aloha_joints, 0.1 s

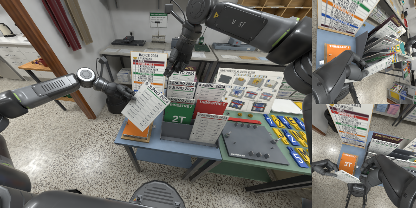R joints 114 16 -92 70 -66 86 -101, 485 25 373, -48 45 -76, 79 -15 -59, 13, tips 14 33 124, 24 60 125, 6 61 125, -10 41 62, -22 40 55. L joints 86 66 -89 100 138 -54 49, 430 166 260, -42 -88 -22, -76 21 62, 0, tips 15 -38 125, 23 -52 125, 6 -53 124, -9 -41 61, -21 -40 55. Torso joints 373. Base. Head 8 45. Camera 74 13 597, 70 10 -71, 14 -99 0
[1.499, 1.159, -1.560, 1.746, 2.409, -0.939, 0.859, 0.00, 0.015, -0.038, 0.125, 0.023, -0.052, 0.125, 0.006, -0.053, 0.124, -0.009, -0.041, 0.061, -0.021, -0.040, 0.055, 1.982, 0.281, -1.606, 1.224, -1.153, 1.493, -1.762, 0.14, 0.014, 0.033, 0.124, 0.024, 0.060, 0.125, 0.006, 0.061, 0.125, -0.010, 0.041, 0.062, -0.022, 0.040, 0.055, 0.373, 0.000, 0.000, 0.000, 0.141, 0.786]

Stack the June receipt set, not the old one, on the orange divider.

[1.464, 1.157, -1.593, 1.699, 2.429, -0.957, 0.929, 0.00, 0.017, -0.054, 0.119, 0.021, -0.043, 0.122, 0.006, -0.047, 0.121, -0.010, -0.041, 0.058, -0.021, -0.040, 0.053, 2.017, 0.279, -1.660, 1.230, -1.253, 1.443, -1.828, 0.14, 0.015, 0.032, 0.124, 0.024, 0.060, 0.125, 0.006, 0.062, 0.125, -0.010, 0.041, 0.063, -0.021, 0.040, 0.057, 0.375, 0.000, 0.000, 0.000, 0.140, 0.786]
